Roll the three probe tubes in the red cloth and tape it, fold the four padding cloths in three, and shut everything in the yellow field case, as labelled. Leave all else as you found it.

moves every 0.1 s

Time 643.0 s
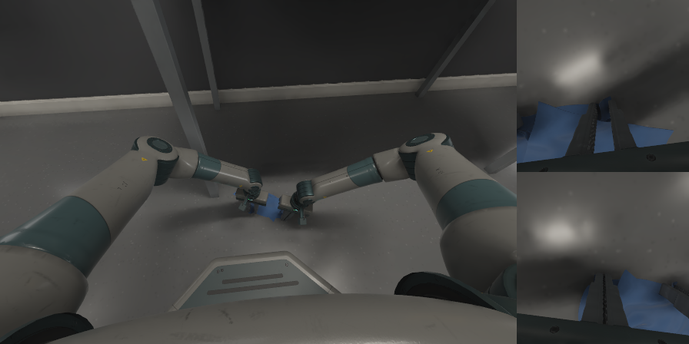C555 R528720339479598504404479518002e604596327 L493721349499600501403499526021e434597327 E494554

L503503497499500499494
L503503497
L504503497499500499495
hold
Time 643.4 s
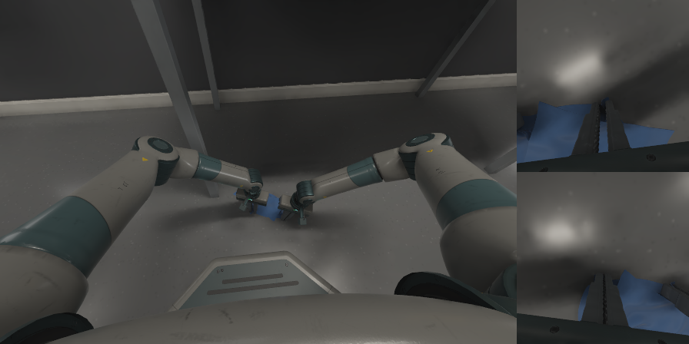C555 R528720339479598504404479518002e604596327 L493721349499600501403499525011e434597327 E494554

L504503497500500499496
hold
hold
L502503497
hold
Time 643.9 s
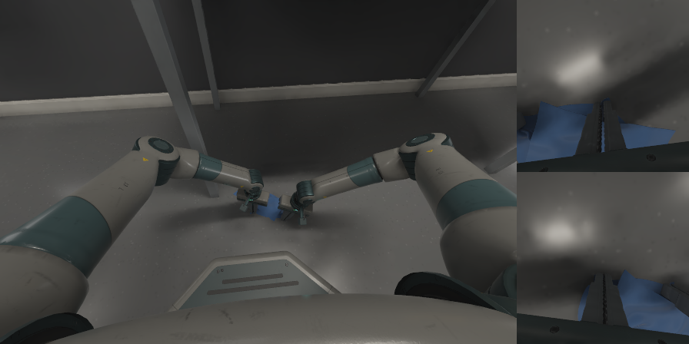C555 R528720339479598504404479518002e604596327 L494721349499600501403499525005e435597327 E494554

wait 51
R500496499 L502500497
R500492499500501499500 L502496497499500498500
R500484500499502498500 L502488498498500497495
R499477500499502497500 L500478498498500495500
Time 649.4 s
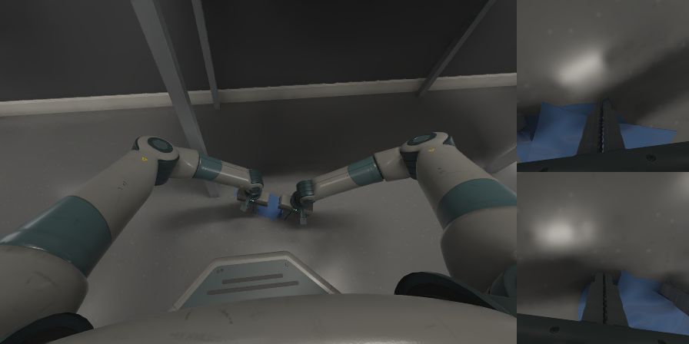C555 R528718338480598504404480519002e604595327 L494721348500600500403500525002e434597327 E494554

R499469500499501496500e500480509 L499468499498499495500e479477508
R499465500499501496500e499476511 L499462497499498494500
R499461500499500496500 L500458496499497494500
R500460500499500495500 L499458494498496494500
